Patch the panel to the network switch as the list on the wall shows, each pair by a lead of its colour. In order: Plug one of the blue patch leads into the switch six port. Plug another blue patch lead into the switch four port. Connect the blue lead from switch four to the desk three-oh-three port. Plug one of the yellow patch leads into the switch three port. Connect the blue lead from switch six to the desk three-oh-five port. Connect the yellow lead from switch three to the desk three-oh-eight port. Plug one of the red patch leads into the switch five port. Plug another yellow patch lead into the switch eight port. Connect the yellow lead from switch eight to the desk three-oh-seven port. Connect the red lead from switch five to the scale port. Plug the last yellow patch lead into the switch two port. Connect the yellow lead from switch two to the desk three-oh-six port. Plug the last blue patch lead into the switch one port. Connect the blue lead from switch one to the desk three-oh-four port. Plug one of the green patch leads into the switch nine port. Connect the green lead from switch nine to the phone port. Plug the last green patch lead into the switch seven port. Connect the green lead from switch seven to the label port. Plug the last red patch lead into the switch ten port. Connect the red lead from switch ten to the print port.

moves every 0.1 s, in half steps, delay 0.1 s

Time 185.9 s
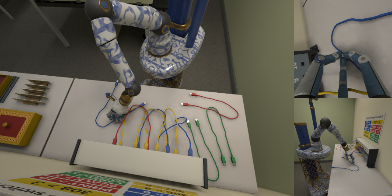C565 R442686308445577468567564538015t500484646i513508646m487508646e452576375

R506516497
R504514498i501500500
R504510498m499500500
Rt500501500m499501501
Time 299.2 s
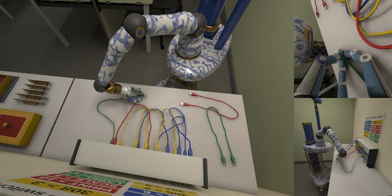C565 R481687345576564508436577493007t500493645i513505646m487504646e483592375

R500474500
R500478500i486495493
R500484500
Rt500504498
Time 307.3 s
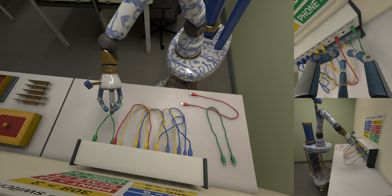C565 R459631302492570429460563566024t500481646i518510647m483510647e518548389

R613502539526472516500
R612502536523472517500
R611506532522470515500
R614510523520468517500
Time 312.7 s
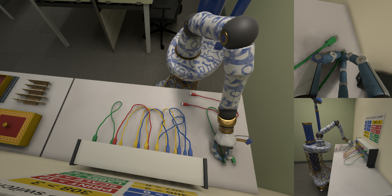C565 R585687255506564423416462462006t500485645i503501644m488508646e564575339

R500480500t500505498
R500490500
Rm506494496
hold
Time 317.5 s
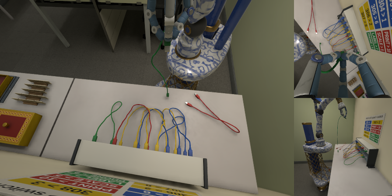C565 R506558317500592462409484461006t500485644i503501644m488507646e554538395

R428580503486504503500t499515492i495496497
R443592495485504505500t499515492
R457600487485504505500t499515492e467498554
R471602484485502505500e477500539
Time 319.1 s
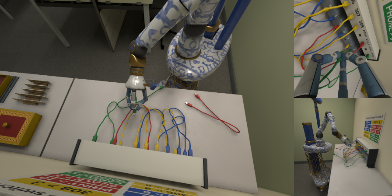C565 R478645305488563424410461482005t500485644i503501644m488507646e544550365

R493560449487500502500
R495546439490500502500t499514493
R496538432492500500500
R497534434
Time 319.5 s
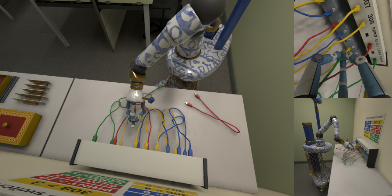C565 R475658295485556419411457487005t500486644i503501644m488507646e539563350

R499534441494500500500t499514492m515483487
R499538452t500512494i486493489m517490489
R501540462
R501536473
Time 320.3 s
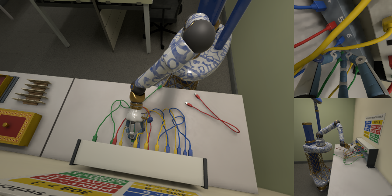C565 R473673278485553416411457488005t500485645i502500643m488508646e535578339

hold
hold
hold
hold
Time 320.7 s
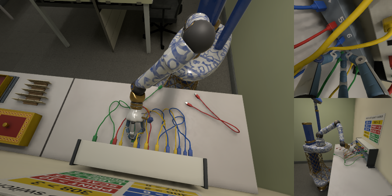C565 R473673279485553416411457488005t500485645i502500643m488508646e535578339

hold
hold
R487500507
R475500515
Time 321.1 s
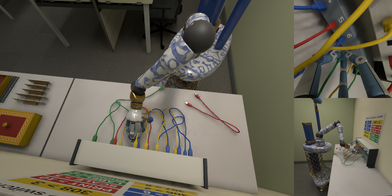C565 R473673279485553416411457488005t500485645i502500643m488508646e535578339

R473500516
R479500513
R487500507
hold
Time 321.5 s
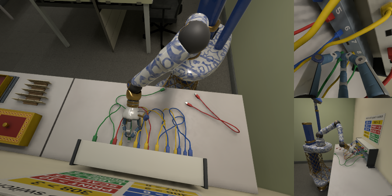C565 R468673281485553416411457488005t500485645i502500643m488508646e532579340

hold
hold
R496494507e503500500
R493490513
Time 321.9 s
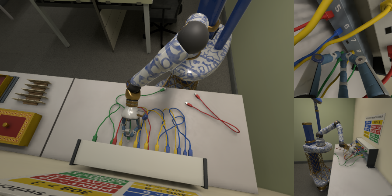C565 R467673282485553416411457488005t500485645i502500643m488508646e531579340

R493490513
R493492510
R497496506
R499498501
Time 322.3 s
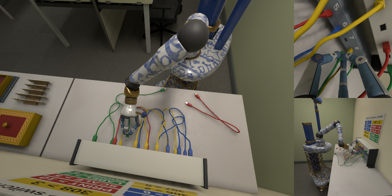C565 R466671284485553416411457488005t500485645i502500643m488508646e531578341

hold
hold
R499500510
R498500520
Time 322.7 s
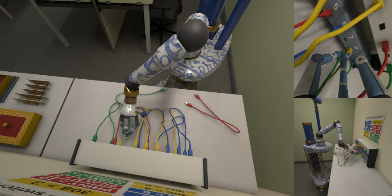C565 R466671285485553416411457488005t500485645i502500643m488508646e531578341

R497498514
R499500504
hold
hold
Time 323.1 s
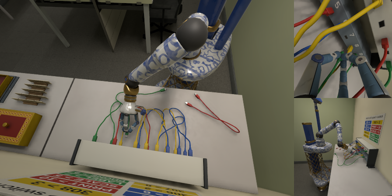C565 R465671287485553416411457488005t500485645i502500643m488508646e530578341

hold
R504502490496498499500
R508504477490498499500
R511504471489498500500
R511504471490498499500
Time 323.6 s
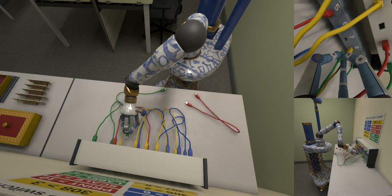C565 R466671285486550414410457489005t500485645i502500643m488508646e529579341

R512504473490500499500
R511504474490500499500
R508502474492498500500
R502502477494500500500
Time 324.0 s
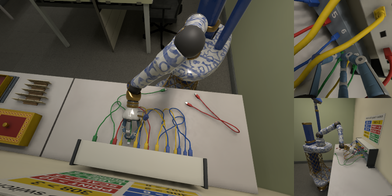C565 R469672277487543410410457492005t500485645i502500643m488508646e529583338

R500502480
R500500483
R498498490
Rt500509496i492496495m512491493
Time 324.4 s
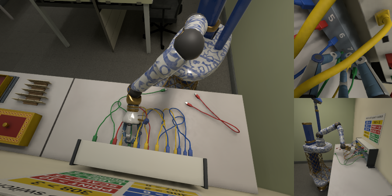C565 R469672274487541410410456493004t500485645i501500643m489508645e529584338

R500500497t500510495i490495493m514490491
Rt500511495i489494492m515489491
Rt500515493i485492489m519487487
R501502496497502500500t500517491i482490485m522486484
R501502493494506500500t500518490m523485483
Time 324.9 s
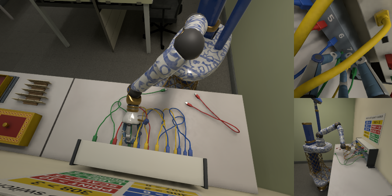C565 R469672274487541410410457493004t500485645i501500643m489508645e529584338

R501504490
R500504489499502501500t500513493i486492489m518488488
R500502492t500504498i495497497m506496497
R501500499t500499500i501500500m500501500
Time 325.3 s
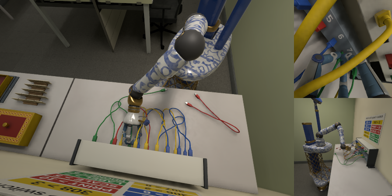C565 R469672273484539409410456497003t500486645i501500643m489508645e530585337

R500500500t500499500i501501500m499501500
Rt500498500i502501500m499501500
R500496506510500498500t500498500i503501500m498500499
R502494510518498498500t500498500i503501500
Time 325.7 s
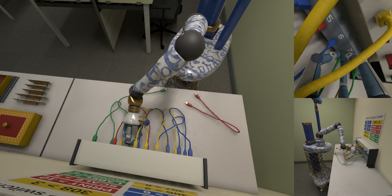C565 R469672273484539409410456497007t500484645i502501643m487510646e530585337

R502494513521496498500i502501500
R500494511521496498500t500501500
R499496510516498498500i503502501m500500501
Rt500501501i510506503m499500501
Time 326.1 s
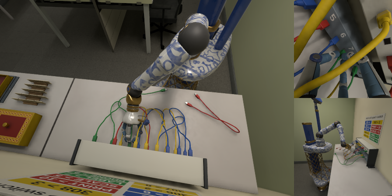C565 R469672275487552416410458488011t500482645i504502643m486510645e532579340

R500500500t500499501i510507503
Rt500500501i502502503m500499501
Rt500503501m502498501
Rm503497501
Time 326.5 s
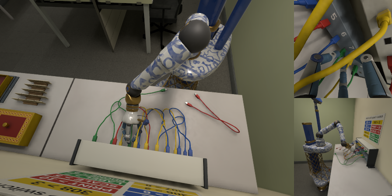C565 R469672276487554417410459487017t500482646i513507646m485510646e532578340

Rt500505500i496498500m504497500
Rt500505500i495497500m505497500
Rt500505500m505497500
Rt500505500i495497500m505497500
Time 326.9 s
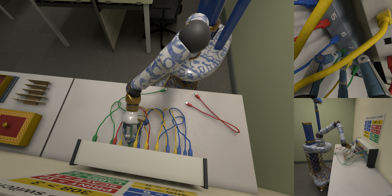C565 R469672276487554417410459487007t500488647i508505647m489507647e532578340

Rt500505500i495497500m501499500
Rt500506500i495497500
Rt500506499i495497499m500500499
Rt500507499
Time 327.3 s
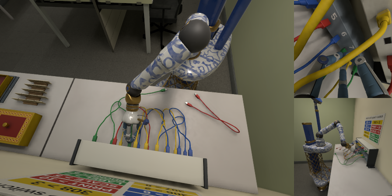C565 R469672276487555417410459487001t500491648i505503649m490505648e532578340

Rt500504498i495496497m504498498
Rt500508495i488492492m510495495
Rt500509495
hold
Rt500509496i489492493
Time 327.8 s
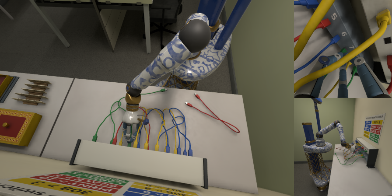C565 R469672276487555417410459487000t500493648i503504648m491505647e532578340

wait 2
R500500492
R500500489
R500500486
R500502483
R500502483
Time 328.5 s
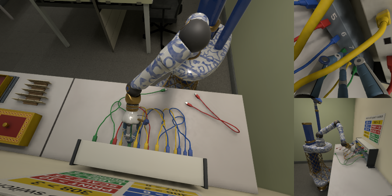C565 R469671276487555417410459487000t500493648i503504648m491505647e532578340

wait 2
R500502480
R500502477e504512490
R499502475
R499504475
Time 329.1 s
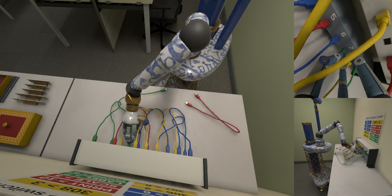C565 R469671275487555418410460487000t500493648i503504648m491505647e533579340

hold
hold
R498502490t500507496i492493494m508496496
R500500497t500499498i501498497m502500498
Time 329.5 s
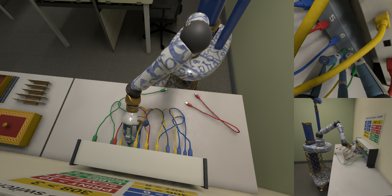C565 R469671274487555418410459487000t500493648i503504648m491505647e533579339

R500500500t500491498i510504498m495504499
Rt500488499i513506498m492506500
R499500501m492506501
Ri507504501m495503501
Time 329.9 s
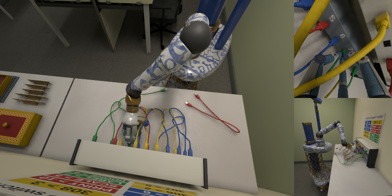C565 R470671274487555417410459487011t500485646i510506646m488507646e533579339

R500502503
R502502504
R500502503
R499500501
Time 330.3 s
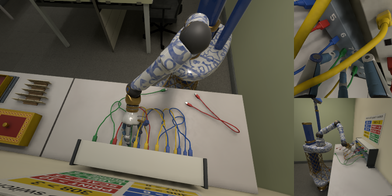C565 R469672275487554417410459487023t500480646i517510647m483510647e533579339

hold
hold
R502490516
R505480532
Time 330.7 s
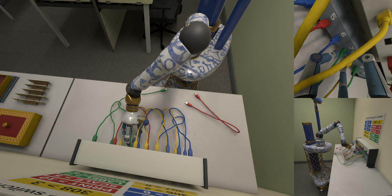C565 R469671276487554417410459487023t500480646i517510647m483510647e533578340

R507474545
R507468548
R508456558
R508448566
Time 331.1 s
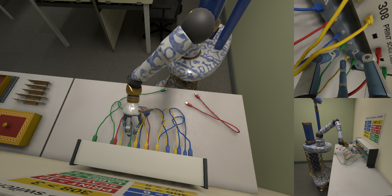C565 R471663287487554417410459487023t500480646i517510647m483510647e534569346

R510446568
R508452561
R505466544e509470531
R503478528e506484517
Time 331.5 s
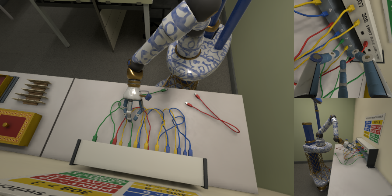C565 R473654300487554417410459487023t500480646i517510647m483510647e536561353

R502490513e502492510
R500496503
hold
hold
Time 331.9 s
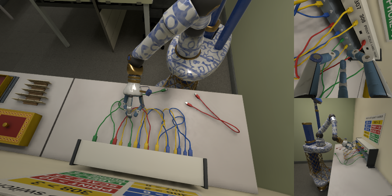C565 R473652302487554417410459487023t500480646i517510647m483510647e537558356

R507506518500492483500
R516512538501484465500
R521516550505478452500
R528518555512476445500
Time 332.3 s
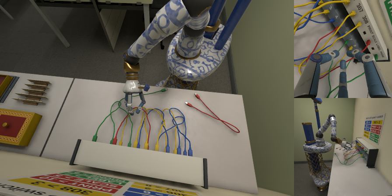C565 R476653307503555417405475480023t500480646i517510647m483510647e532559357

R531520560520474444500e442536494
R531522563527474446500e447542488
R531522563533476448500e454542487
R531522563539476454500e463542484
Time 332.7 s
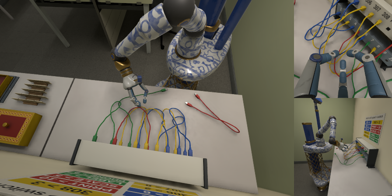C565 R485658322545559433411524461023t500480646i517510647m483510647e517568356

R535524567544474459500e474540481
R538524570549476464500e484540476
R541526573553478471500e497534475
R544530573556476479500e502520483
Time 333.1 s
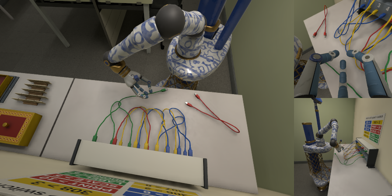C565 R493663336568561460427557462023t500480646i517510647m483510647e514574352

R545536568558476489500e512520476
R544546561558478495500
R536558540548482499500
R529566522538486503500
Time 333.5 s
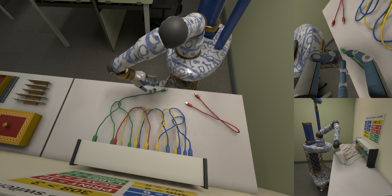C565 R503672351577564498437575479023t500480646i517510647m483510647e516579347

R521554509527490504500
R514534503514494503500
R504516501506496503500
hold
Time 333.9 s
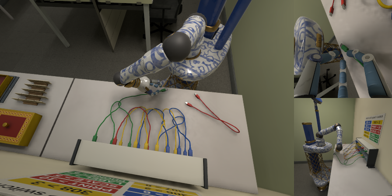C565 R507682354576564514437577488023t500480646i517510647m483510647e520588340

R500500500
hold
R503502500
R520508500500498500500e515504493
R534516499e524506487
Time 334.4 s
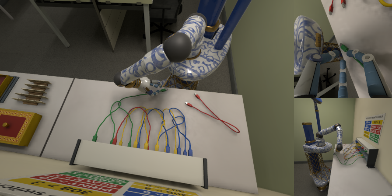C565 R508683354575564514437577487023t500480646i517510647m483510647e522589339

R531520499501496501500
R523522502
R516522501
R510518501
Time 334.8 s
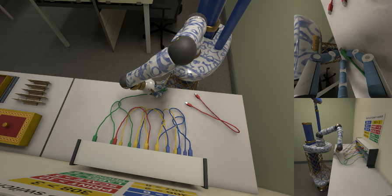C565 R513687354575565517437576486023t500480646i517510647m483510647e525590337

R503510500i501501500m500501500
Rt500502500i498501501m502502501
R501506501t500504500i496501501m504501501
R501504501t500504500
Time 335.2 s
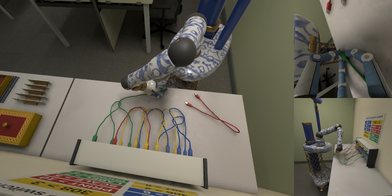C565 R514689354575565516437576486020t500481646i516506645m484506645e525591336

Rt500504500i498503501m502503501
Rt500504501i500504501m499505501
Rt500504500
Rt500505500
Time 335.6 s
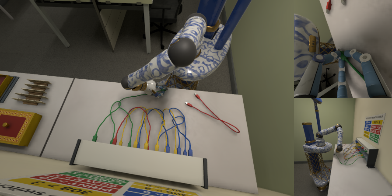C565 R515689354575565516437576486013t500486647i514504646m486504646e525591336

Rt500506500
Rt500503500
Rt500503498i494500498m505501499
Rt500506495i490497495m510498496
Rt500509494i486495493m513496494
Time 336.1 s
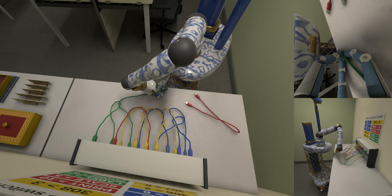C565 R515689354575564516437576487011t500490647i514505646m485505646e525591336

Ri487496494
R500494500
R500484500t500507496
R499474501t500505497
